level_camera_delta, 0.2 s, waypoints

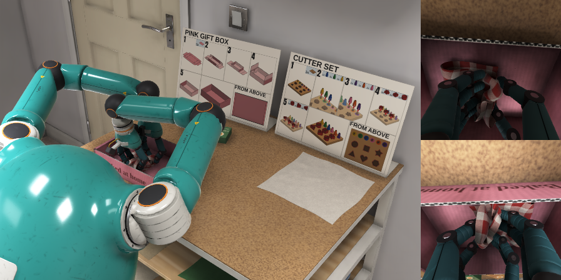R -234 867 1250, 13 98 17, -81 0 59, 20, tips 0 -19 145, 12 18 147, -12 18 147. L -188 869 1291, 0 100 0, 81 0 -59, 20, tips 0 19 145, 12 -18 146, -12 -18 147. Base. Camera 897, 0 53 85, 100 0 0

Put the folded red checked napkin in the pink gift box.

R507500495500500500501t500500500i500500500m500500500 L506499496500500500501t500500500i500500500m500500500 B500500500
